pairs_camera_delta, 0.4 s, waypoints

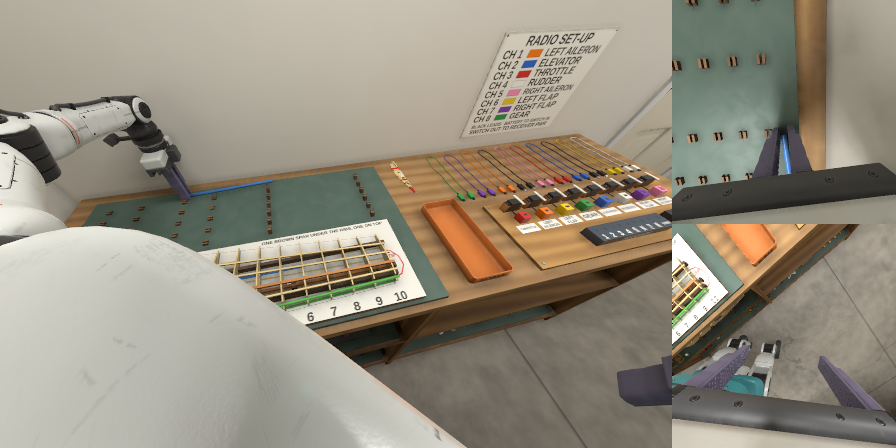R 313 167 163, 0 66 75, 83 42 -37, 128. L -483 -95 720, 0 66 75, -30 -72 63, 15. Base. Head 34 49. Camera 502, 0 -66 -75

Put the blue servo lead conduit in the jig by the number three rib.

L: position x=+0 y=-8 z=-9 rotation rx=+0.1 ry=+0.0 rz=+0.0 grip=-10 | base forward=+0 left=+0 turn_left=+0.0
